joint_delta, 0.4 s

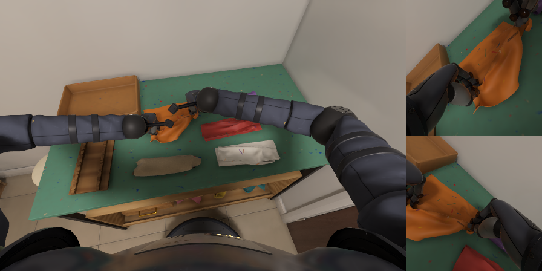R joints 63 17 -86 89 28 -61 64, 577 45 852, 7 6 -100, 94 33 9, 0, tips 12 46 124, 21 47 125, 1 51 127, -13 47 122, -28 49 109. L joints 69 48 -106 108 24 -61 94, 517 198 795, 0 -2 -100, -99 -11 0, 0, tips 16 -44 122, 25 -55 125, 4 -54 123, -13 -51 122, -28 -53 110. Torso joints 712. Base. Head 0 58. Camera 119 0 1409, 53 0 -85, 0 -100 0

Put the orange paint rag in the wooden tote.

R500500500500500499500500t507529484i498484492m504488494r500501500l500501500 L528511491508524518479500t503476488i495517493m500506498r500501500l501501500 B500500500 E501500
